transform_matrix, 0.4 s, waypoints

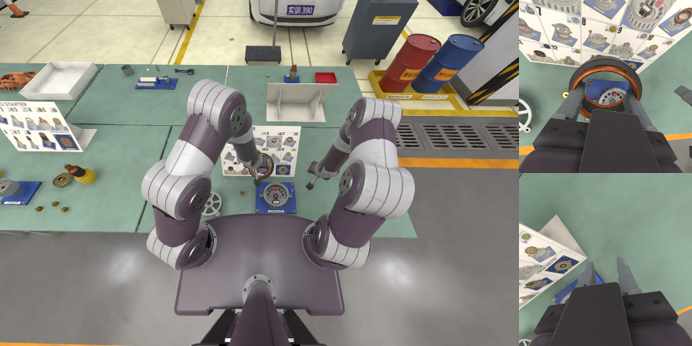R 413 -278 159, 39 -10 -92, -45 -89 -10, 41. L 417 -5 221, 36 -19 -91, -9 -98 17, 73. Base. Head 0 62. Camera 9 -1 918, 47 0 -88, 0 -100 0
right matrix: 0.805 -0.450 0.386 0.413 -0.450 -0.888 -0.096 -0.278 0.386 -0.097 -0.917 0.159; gripper: 0.041
left matrix: 0.929 -0.090 0.359 0.417 -0.022 -0.982 -0.189 -0.005 0.369 0.168 -0.914 0.221; gripper: 0.073
base: 0.000 0.000 0.000
head: 0.001 1.081

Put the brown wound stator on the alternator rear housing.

right matrix: 0.808 -0.443 0.388 0.412 -0.442 -0.892 -0.098 -0.278 0.389 -0.092 -0.917 0.159
left matrix: 0.927 -0.090 0.364 0.416 -0.020 -0.981 -0.192 -0.005 0.374 0.171 -0.912 0.224; gripper: 0.094
base: -0.013 -0.013 0.000
head: 0.000 1.081
